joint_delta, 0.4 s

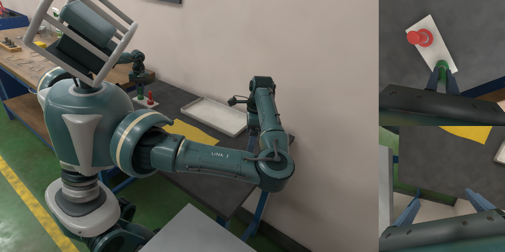R joints 91 68 -74 106 95 -106 99, 419 -346 179, 0 -1 -100, 86 50 -1, 110. L joints 85 56 -88 72 -92 87 -113, 532 406 59, 0 0 -100, -76 65 0, 17. Torso joints 372. Base. Camera -273 -616 710, 64 51 -57, 65 -76 4

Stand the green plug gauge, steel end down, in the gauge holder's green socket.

L499501500502500499500519 B500500500
